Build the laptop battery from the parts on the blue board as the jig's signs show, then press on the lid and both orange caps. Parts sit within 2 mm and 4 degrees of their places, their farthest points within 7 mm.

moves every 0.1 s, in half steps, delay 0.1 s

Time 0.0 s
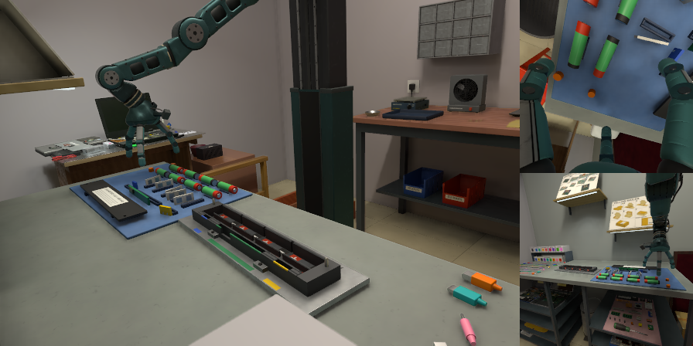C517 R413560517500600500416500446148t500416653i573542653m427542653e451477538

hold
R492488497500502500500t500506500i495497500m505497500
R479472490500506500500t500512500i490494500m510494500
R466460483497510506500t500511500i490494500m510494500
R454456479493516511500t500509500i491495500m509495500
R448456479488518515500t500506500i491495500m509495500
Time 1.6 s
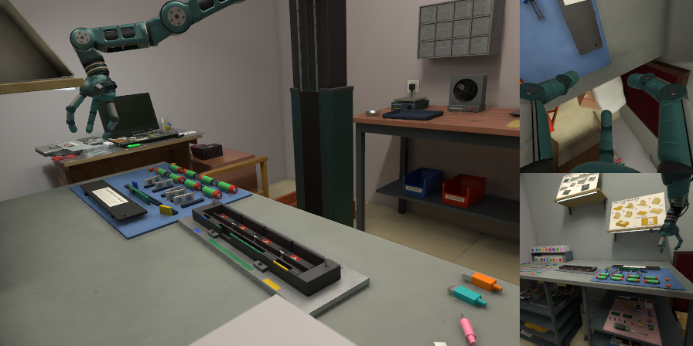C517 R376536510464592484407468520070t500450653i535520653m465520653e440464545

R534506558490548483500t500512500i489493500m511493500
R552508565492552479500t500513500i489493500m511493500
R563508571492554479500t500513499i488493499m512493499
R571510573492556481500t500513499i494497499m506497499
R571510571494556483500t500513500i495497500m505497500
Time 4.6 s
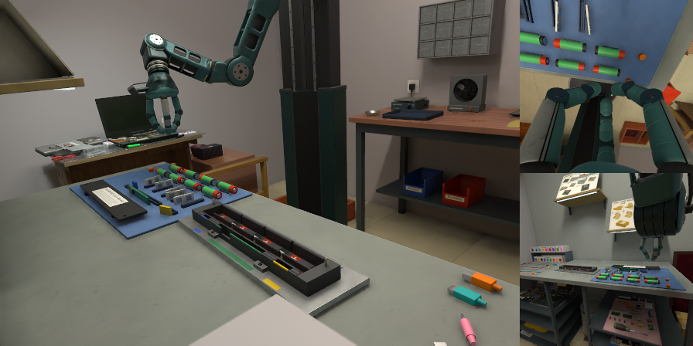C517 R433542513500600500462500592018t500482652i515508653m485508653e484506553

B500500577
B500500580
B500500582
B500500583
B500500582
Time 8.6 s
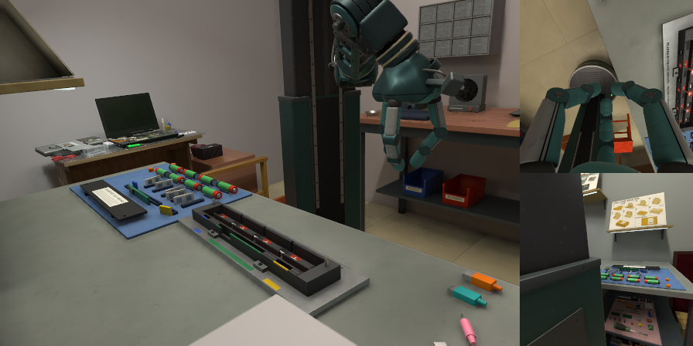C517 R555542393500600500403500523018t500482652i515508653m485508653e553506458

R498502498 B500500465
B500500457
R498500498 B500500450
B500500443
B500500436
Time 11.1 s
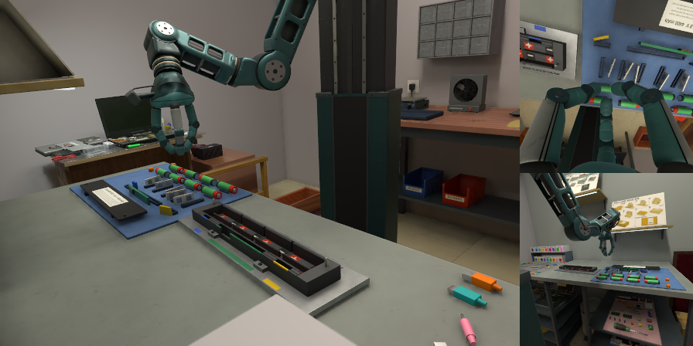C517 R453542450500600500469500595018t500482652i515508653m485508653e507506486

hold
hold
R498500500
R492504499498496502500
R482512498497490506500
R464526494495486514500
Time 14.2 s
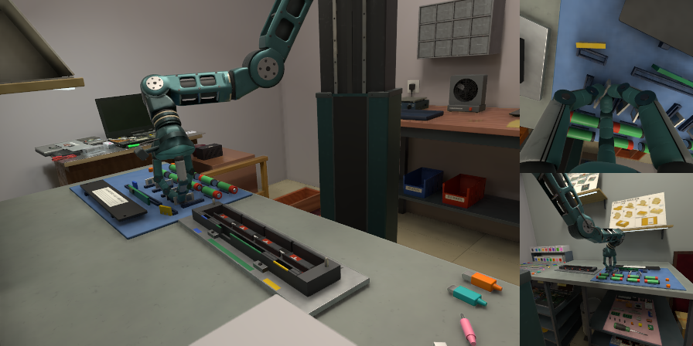C517 R449570452500600500451500587005t500488653i509505653m491505653e503504486

Rt500504498i497498498m503498498
R500498500t500509497i495497496m506497496
R500484500t500509496m507496496
R502470498t500508497i495496496m507496496
R509458487t500507497
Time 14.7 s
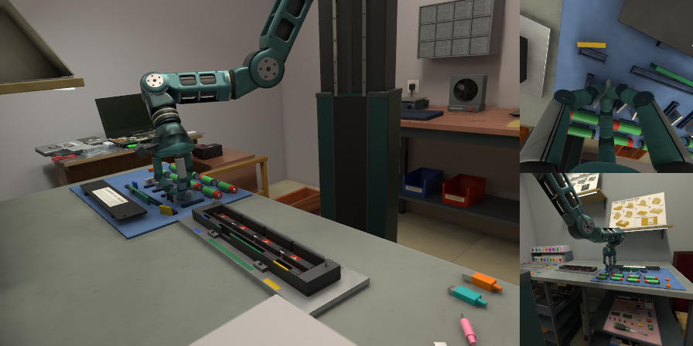C517 R449567452500600500451500587002t500489653i507504652m493504652e503504486

R521454470500498500500
R541458448i495496497m506496497
R557466427498498502500
R567478412496496504500
R572492407496496502500
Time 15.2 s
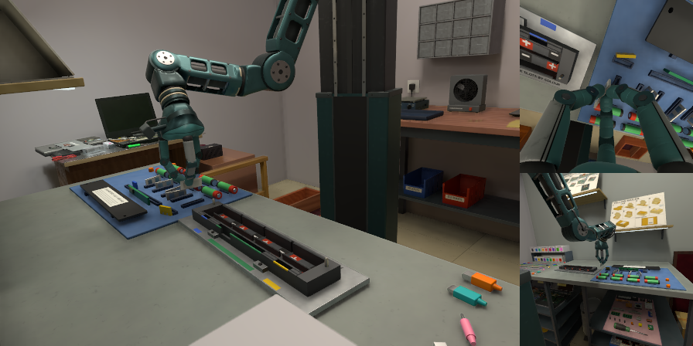C517 R459557439498600499449500586002t500489653i507504652m493504652e509507483

R572498407496496502500
R570500406494496501500
R570500406494498501500i495496497m505495497
R572502407496498502500i495496497m505495497
R572502407496496504500i495496497m505495497
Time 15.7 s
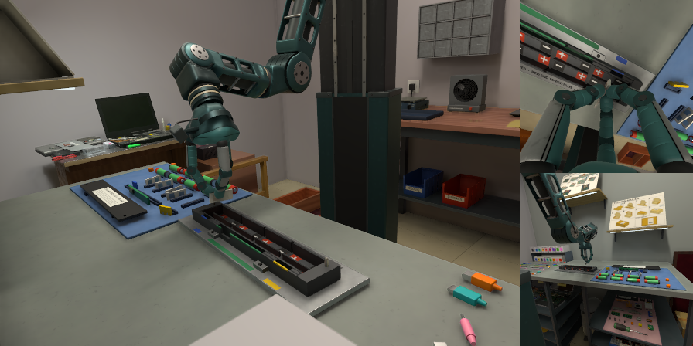C517 R480556410496600495446502584002t500489653i507504652m493504652e519508474

R572500405494496503500i495496497m505495497
R572498405494496501500i495496497m505495496
R572500407496496502500i495496497m505495496
R570502406496496504500i496496497m505495496
R572502407494496503500i496496497m505495497
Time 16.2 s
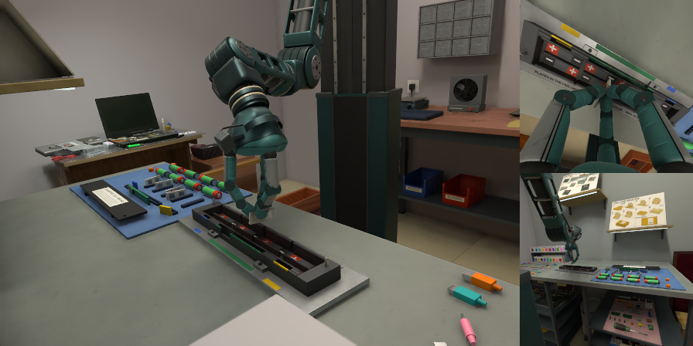C517 R500557383493599492443503582002t500489653i507504652m493504652e524504461

R569504410i496496497m505495497
R560508422496498502500i496496497m505495497
R544508442496498502500i496496497m505494496
R528508465i496496498m505494497
R512508483498498500500i496496498m505494497
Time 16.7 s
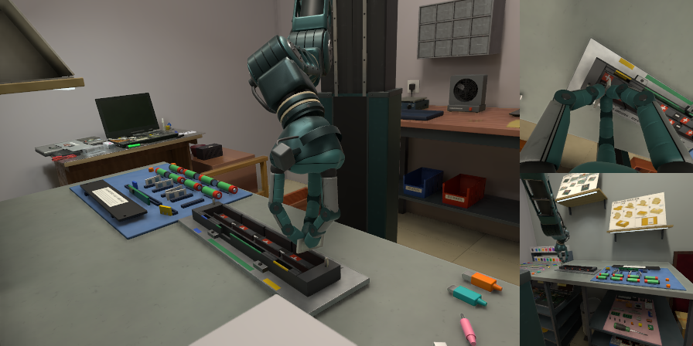C517 R514558365492599489441504581002t500489653i507504652m493504652e527498450

R502506496i496495498m505494497
R500502500498500500500i496495497m505494497
Ri496495497m505494497
Ri496495497m505494497
Ri497495497m505494496
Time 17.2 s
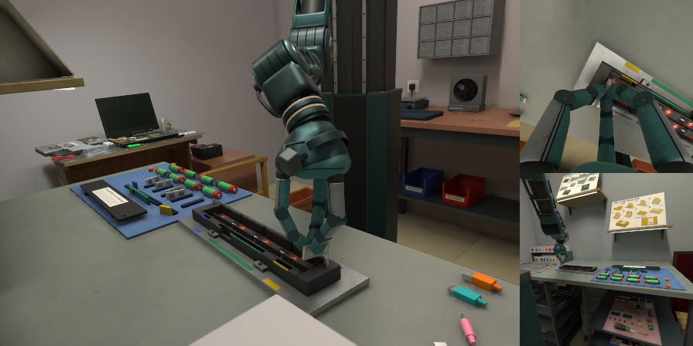C517 R514560364492599488441505581002t500488653i507504653m493504653e527497448

R498502500i497495497m505494496
R496508500502502498500i497495497m505494496
R494512499504504496500i497495497m504494496
R494512499i497495497m504494496
R496512500i497495498m504494497
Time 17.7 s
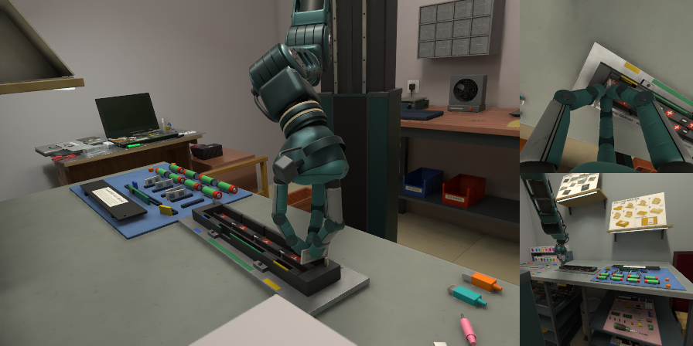C517 R514561364493599490442504582002t500488653i507504652m493504652e527496447

R500508500i497495498m504494497
R504504500500500498500i497495498m504494497
R502506500505500494500i497495498m504494497
R496508498509500489500i497495498m504494497
R494508495512500485500i497495498m504494497
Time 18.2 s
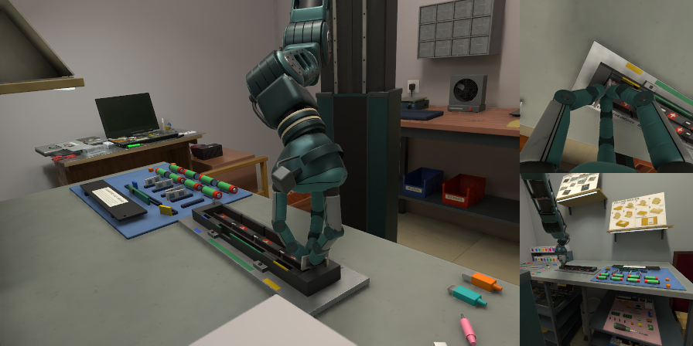C517 R514564363498600493443504582002t500488653i507504653m493504652e524492443

R494504497510500485500i497495498m504494497
R496500500505500490500t500508496i497495497m504494496
Ri497495497m504494496
Ri497495497m504494497
Ri498495497m504494497
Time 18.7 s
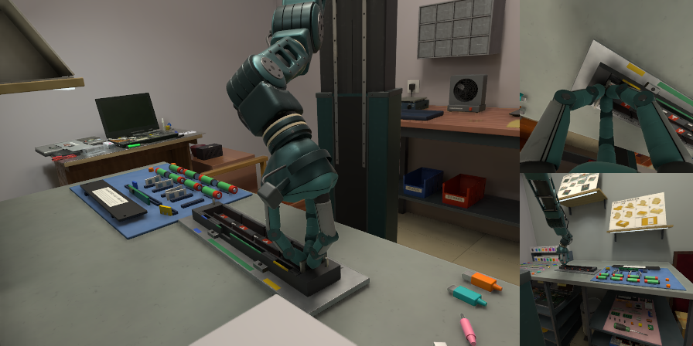C517 R513565363505600498443505582002t500489653i507504652m493504652e521487438

Rt500506497i498496498m503496498
R500504500t500502499i499499499m501498499
R500506500t500499500i500500501m499500500
Rt500499500i501501500m499501500
R500500500t500498500i502501500m498501500
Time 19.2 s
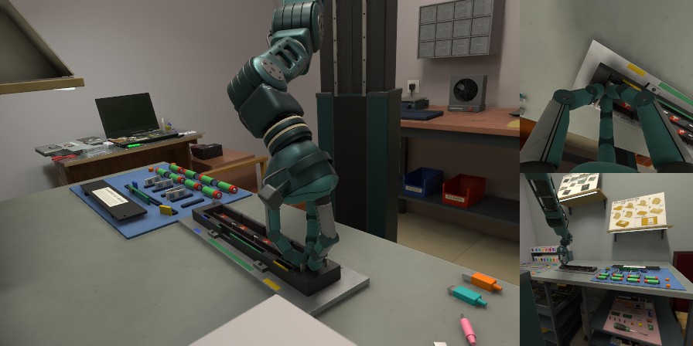C517 R513565363505600498443504582004t500487653i508505653m492505652e521486438

Rt500498500i503502500m498501500
Rt500497500i503502500m497502500
Rt500499500i503502500
Rt500500499
Ri502501500m498501500
